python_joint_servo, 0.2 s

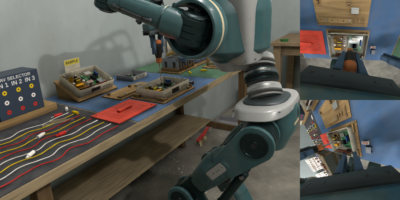R joints 92 80 -97 127 -60 57 -144, 344 -187 118, 0 67 -75, -1 -75 -67, 20. L joints 111 9 -96 97 -68 85 74, 377 -37 181, -2 0 -100, -19 -98 0, 29. Torso joints 291. Base. Camera -381 975 376, 60 -74 -31, -79 -61 -8
right.servo_j([1.603, 1.392, -1.696, 2.209, -1.050, 0.996, -2.509])
right.gripper.move(0.020)
left.servo_j([1.943, 0.164, -1.683, 1.694, -1.194, 1.483, 1.296])
left.gripper.move(0.029)
torso.move(0.291)
base.move(0.000, 0.000, 0.000)

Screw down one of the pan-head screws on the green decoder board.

right.servo_j([1.605, 1.392, -1.695, 2.210, -1.049, 0.998, -2.507])
left.servo_j([1.995, 0.164, -1.744, 1.702, -1.149, 1.426, 1.706])
left.gripper.move(0.000)
torso.move(0.290)
